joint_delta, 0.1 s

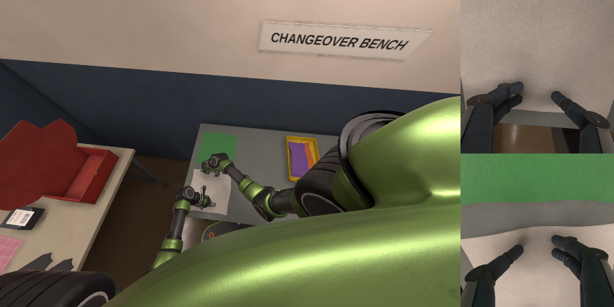R joints -18 3 72 35 -50 120, 472 -43 17, 0 -1 -100, -48 -88 1, 44, tips 0 -31 145, 12 31 147, -12 30 146. L joints -23 -14 89 40 -82 76, 294 54 17, 1 0 -100, -48 -88 -1, 44, tips 0 31 145, 12 -30 147, -12 -31 147. Torso joints 845. Base. Head -22 62. Camera 90 -24 982, 43 -18 -88, -37 -93 0

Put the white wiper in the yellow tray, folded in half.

R500502493501503497499t500502500i500497500m500498500 L501502495501501498498t500497500i500502500m500503500 B500500500
